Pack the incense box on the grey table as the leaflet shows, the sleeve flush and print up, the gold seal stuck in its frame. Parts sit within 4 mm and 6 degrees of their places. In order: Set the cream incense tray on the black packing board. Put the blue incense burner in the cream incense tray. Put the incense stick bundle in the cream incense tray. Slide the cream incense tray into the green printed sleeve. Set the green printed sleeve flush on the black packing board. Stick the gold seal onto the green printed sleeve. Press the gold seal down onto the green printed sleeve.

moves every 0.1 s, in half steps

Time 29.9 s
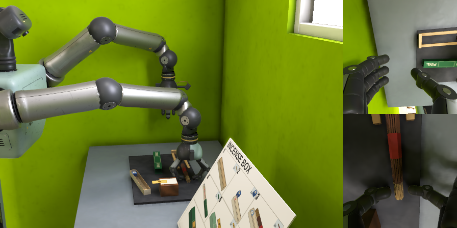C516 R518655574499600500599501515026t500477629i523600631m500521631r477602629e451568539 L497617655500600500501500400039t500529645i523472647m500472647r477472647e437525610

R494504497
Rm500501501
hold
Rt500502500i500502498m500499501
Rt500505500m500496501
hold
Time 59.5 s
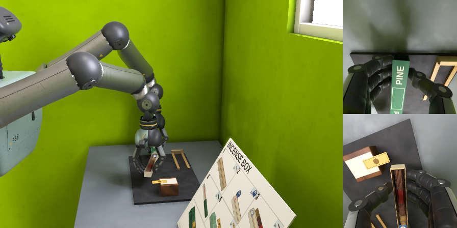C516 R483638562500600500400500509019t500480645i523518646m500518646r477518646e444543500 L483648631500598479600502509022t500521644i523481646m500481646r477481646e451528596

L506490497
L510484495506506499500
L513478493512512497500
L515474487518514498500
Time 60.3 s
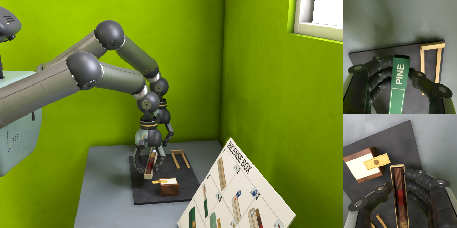C516 R483638561500600500400500509019t500480645i523517646m500517646r477517646e444543500 L489640629500600497600500493022t500521644i523481647m500481646r477480646e449527580

L501492484508506499500
Rt500514494i500493497m500493497 L499494488
hold
hold
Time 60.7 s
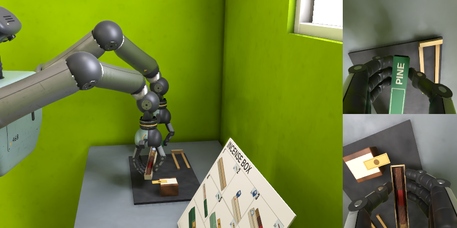C516 R483638561500600500400500509019t500480645i523518646m500517646r477517646e444543500 L489640628500600500600499492022t500521644i523481647m500481646r477481646e448527576

L493506509496496502500
L490512523490492501500
L483520529484488501500
L475528528482484502500
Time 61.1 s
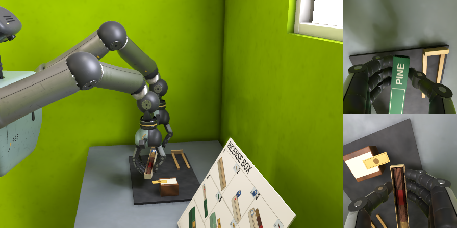C516 R483638562500600500400500509019t500480645i523517646m500517646r477517646e444543500 L487644632500600490600500499022t500521644i523481646m500481646r477480647e450527584

L470532521480482502500
L473530516480482500500
L481518508488490501500
L492504501496496500500
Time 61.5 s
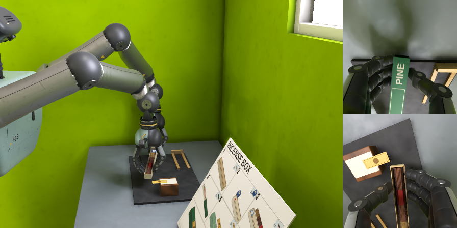C516 R483638562500600500400500509019t500480644i523517646m500517646r477517646e444543500 L483649635500598479600502508022t500521644i523481646m500481646r477480647e452530598

hold
L498496498500500500500
hold
hold
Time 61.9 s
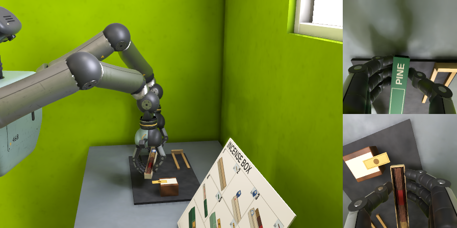C516 R483637562500600500400500509019t500480644i523517646m500517646r477517646e444543500 L483649635500598479600502509022t500521644i523481646m500481646r477480647e452530598

R485500491500492500500 L499490488510500499500e496492472
R473504482500482500500 L502484474520500500500
R466520475502476500500 L506486456526498500500
R464540475502476500500 L508500453528498500500
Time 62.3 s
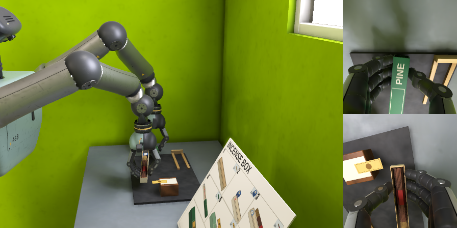C516 R478641558500600500400500496019t500480644i523517646m500517646r477517646e445542496 L484647629500600493600500510022t500521644i523481646m500481646r477480647e451528585

R475550484500484500500 L507516468520500500500
R488548495500494500500e508522503 L501528486508500501500
R494536501 L498528498
R496524500 L498518500
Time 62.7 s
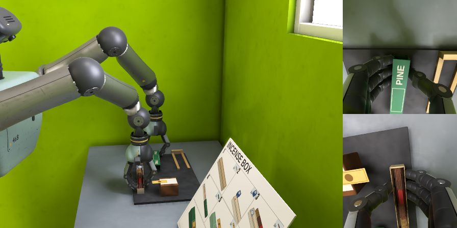C516 R476650557500600500400500491019t500480644i523517645m500517646r477518646e447546495 L485652627500600500600500510022t500521644i523481646m500481646r477480647e452531576

R498512498 L496508500
R498506496
hold
L498504498500500500500
R498500496
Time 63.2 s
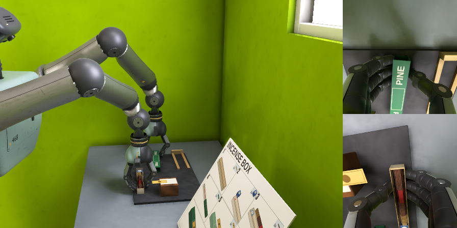C516 R476651557500600500400500491019t500480644i523517645m500517645r477518646e447547495 L484653627500600500600500510022t500521644i523481646m500481646r477481647e452532576

R498490496 L498494498
R500476496 L498482500
R504458500502504500500 L495470506496500500500
R509446507500510500500 L493464511492500499500
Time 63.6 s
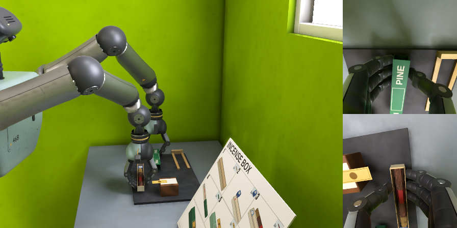C516 R476647557500600500400500492019t500480644i523517646m500517645r477518646e446544494 L484650627500600499600500510022t500521644i523481647m500481646r477481647e451530576

R519446512500516500500 L490474525484502499500
R527456516500518500500 L489490537476502500500
R527474516500518500500 L491504535476502500500
R521490514500516500500 L494512526480502500500
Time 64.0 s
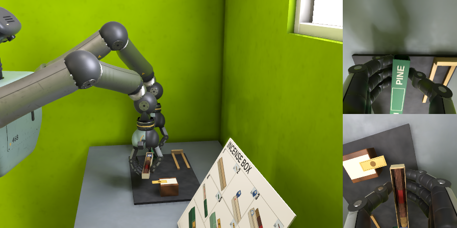C516 R482638561500600500400500504019t500480644i523517646m500517645r477518646e444542498 L483647634500599484600501509022t500521644i523481647m500481646r477481647e451528592

R510498505500510500500 L495506512
R500498498500504498500 L496500500496500500500
L496496496
hold
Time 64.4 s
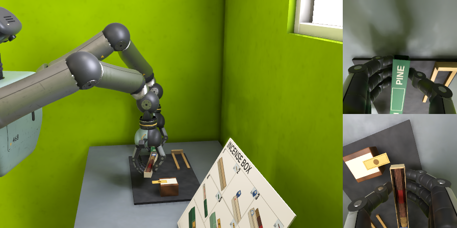C516 R483637561500600500400500509019t500480644i523517646m500517645r477518646e444543500 L482648635500598479600502508022t500521644i523481647m500481646r477481647e452530598

hold
L496492498504498500500e497492494
L494484495508496501500
L493480493510496499500
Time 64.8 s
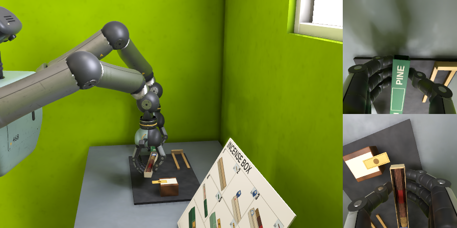C516 R483637562500600500400500509019t500480644i523517646m500517645r477518646e444542500 L482647635500598482600502509022t500521644i523481647m500481646r477481647e451528596

L493482493510496501500
L496488496506498501500
L498496498
hold
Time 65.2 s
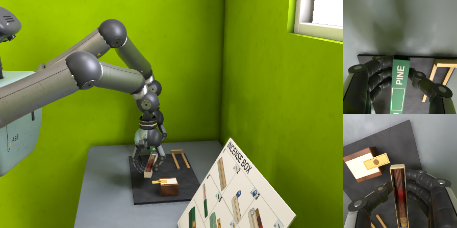C516 R483637561500600500400500509019t500480644i523517646m500517645r477518646e444542500 L481645634500599486599502511022t500521644i523481647m500481646r477481647e450526591

hold
hold
hold
hold
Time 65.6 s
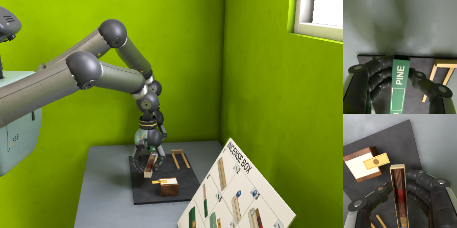C516 R483637561500600500400500509019t500480644i523517646m500517645r477518646e444542500 L481645634500599486599502511022t500521644i523481647m500481646r477481647e450526591

L498498496
hold
hold
hold
L499496494
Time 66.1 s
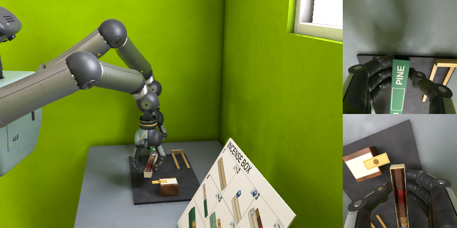C516 R483637562500600500400500509019t500480644i523517646m500517645r477518646e444542500 L481645634500599486599502511022t500521644i523481647m500481646r477481647e450526591

L501494490
L501494486
L499496488
L497496492
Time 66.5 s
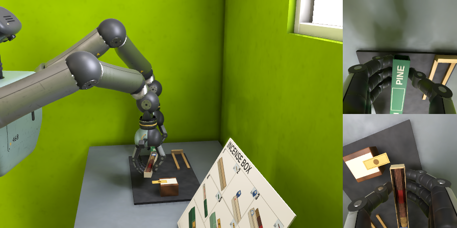C516 R483637561500600500400500509019t500480644i523517646m500517645r477518646e444542500 L482644632500599486599502511022t500521644i523481647m500481646r477481647e449526589

hold
L498498498
hold
L498498498
hold
Rt500514495i500494499m500494499
L500494498
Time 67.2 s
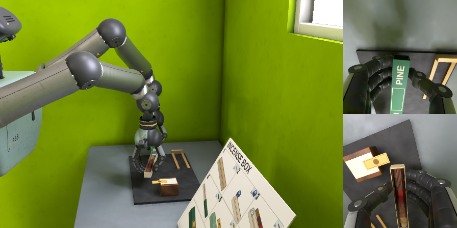C516 R483637562500600500400500509019t500480644i523517646m500517646r477518646e444542500 L482644631500599486599502511022t500521644i523481647m500481646r477481647e449526589

L504490498
L510484495506506499500
L515480491514512499500
L517476487518514500500
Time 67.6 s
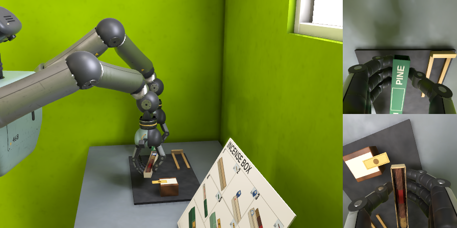C516 R483637562500600500400500509019t500481644i523518647m500518646r477518646e444542500 L484642631500600491600501507022t500521644i523481647m500481646r477481647e449525584

Ri500492497m500492497 L515474487520514500500
L513478487518514498500r500509496
L509482485514512499500
L505488486510508499500
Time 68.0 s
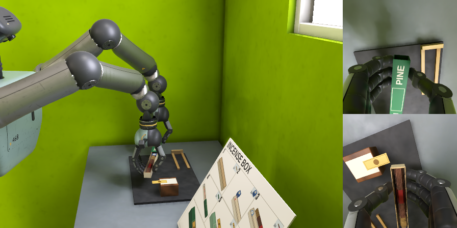C516 R483637561500600500400500509019t500481644i523518646m500518646r477518646e444543500 L488637628500600504600500496022t500521644i523481647m500481646r477481646e447525572

L503494486506504499500
L499496490504502500500
hold
L498498500500500500500
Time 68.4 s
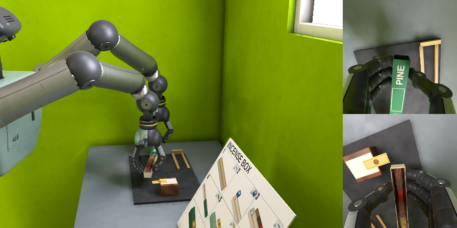C516 R483637561500600500400500509019t500481644i523518646m500517646r477518646e444543500 L488636627500600507600500494022t500521644i523481647m500481646r477481646e446526568

hold
Le499496510
Le492484519
Le487472531
